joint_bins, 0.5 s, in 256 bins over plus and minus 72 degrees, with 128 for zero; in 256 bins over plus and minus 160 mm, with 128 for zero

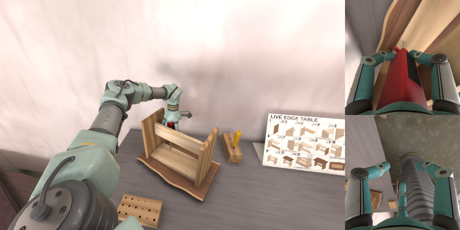R joints 111 62 -94 102 -123 128 -5, 451 -374 1217, 0 0 -100, -100 0 0, 60, tips 0 -38 147, 33 19 146, -32 19 146. L joints 99 56 -120 65 -101 90 -130, 523 505 1033, -5 -1 -100, -31 -95 3, 39, tips 0 24 145, 18 -18 145, -32 -8 145. Torso joints 497. Base. Head 45 33. Camera 85 60 1553, 59 60 -54, 71 -70 0

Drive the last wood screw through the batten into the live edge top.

128 128 128 128 128 128 128 108 128 128 128 128 128 128 128 128 128 128 128 128 129 128 128 128 43 128 128 128 128 128 128 128 128 128 128 128 128 128 128 128
